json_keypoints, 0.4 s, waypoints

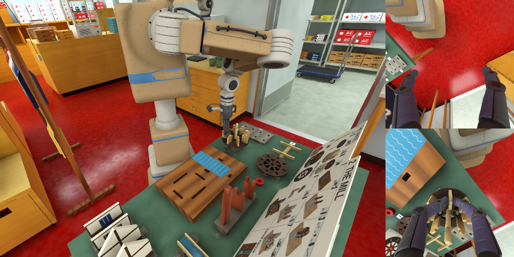R 249 -167 96, 0 0 -100, 27 96 0, 0, tips 0 -8 145, 0 9 145. L 318 317 363, 0 0 -100, -1 100 0, 126, tips 0 75 146, 0 -74 147. Base. Camera -70 -834 597, 20 81 -55, 96 -27 -4
{"right": {"points": [249.0, -166.4, 215.6, 246.1, -176.7, 95.6, 251.6, -157.1, 95.5], "thumb": [0.0, -7.7, 145.1], "index": [0.0, 9.3, 145.5]}, "left": {"points": [318.2, 317.2, 483.1, 318.0, 390.0, 362.9, 318.7, 243.9, 363.3], "thumb": [0.0, 74.6, 146.0], "index": [0.0, -74.0, 146.6]}, "base": [0.0, 0.0, 0.000]}

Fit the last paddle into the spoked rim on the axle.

{"right": {"points": [249.7, -166.8, 209.4, 246.9, -176.6, 89.5, 252.3, -157.2, 89.4], "thumb": [0.0, 3.9, 139.3], "index": [0.0, -9.0, 136.3]}, "left": {"points": [317.6, 317.3, 483.0, 317.8, 390.5, 363.1, 318.4, 244.4, 362.9]}, "base": [0.3, -0.4, 0.001]}
